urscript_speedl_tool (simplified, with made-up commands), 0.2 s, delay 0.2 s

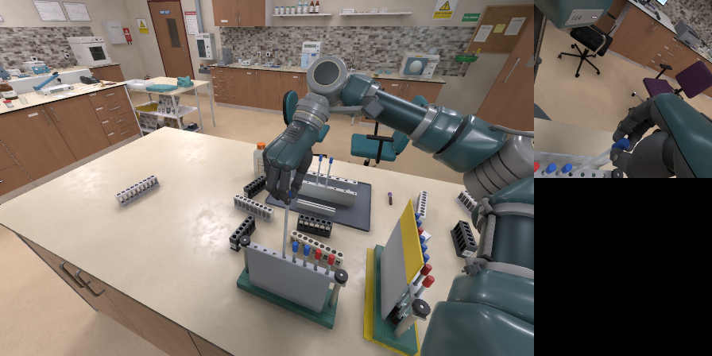R 45 278 330, -1 100 -7, -71 -6 -70, 4, tips 16 40 123, 22 61 125, 4 57 121, -10 40 66, -21 39 59. Base. Head -29 35. Camera 655, 0 58 81, 100 0 0

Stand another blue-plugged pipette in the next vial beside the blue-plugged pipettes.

speedl(in_tool([-0.001, -0.002, 0.024, 0.00, 0.00, 0.00]), a=5)
rq_move(255)
set_thumb([0.000, 0.000, 0.000])
set_index([0.000, 0.000, 0.000])
set_middle([0.000, 0.000, 0.000])
set_ring([0.000, 0.000, 0.000])
set_little([0.000, 0.000, 0.000])
set_base([0.000, 0.000, 0.00])
set_head([0.00, 0.00])
